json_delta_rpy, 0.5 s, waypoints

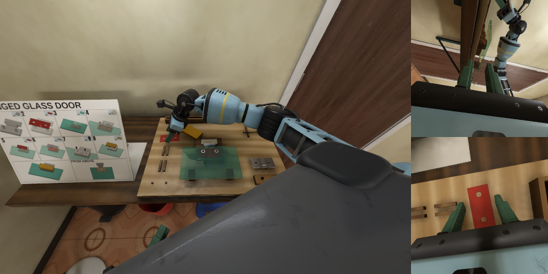R 620 -79 903, 20 49 -85, 93 -37 0, 58. L 268 45 886, 64 -77 0, 1 1 100, 24. Base. Head -27 48. Camera 157 -36 1366, 60 -30 -74, -45 -89 0

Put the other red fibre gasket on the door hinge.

{"right": {"position": {"x": 0.0, "y": -0.4, "z": -11.9}, "rotation": {"roll": 0.2, "pitch": 0.0, "yaw": -0.5}, "grip": 0.37}, "left": {"position": {"x": 0.1, "y": 0.1, "z": 0.2}}, "base": {"forward": 0.0, "left": -0.1, "turn_left": 0.0}, "head": {"pan": 0.1, "tilt": 0.0}}
